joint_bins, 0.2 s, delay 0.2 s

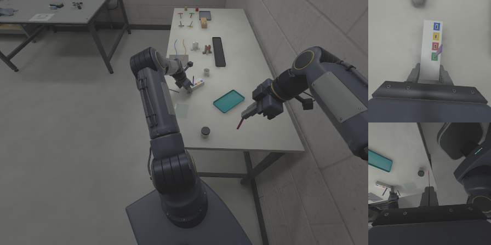R joints -46 53 9 59 4 81 -81, 361 236 292, -28 29 -92, -71 -70 0, 0. L joints 71 47 20 66 -5 36 123, 422 689 20, 43 5 -90, 10 -100 -1, 45. Torso joints 536. Camera 10 65 719, 30 49 -82, 85 -52 0

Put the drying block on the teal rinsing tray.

127 133 128 122 128 129 129 1 136 108 140 150 126 134 118 81 128
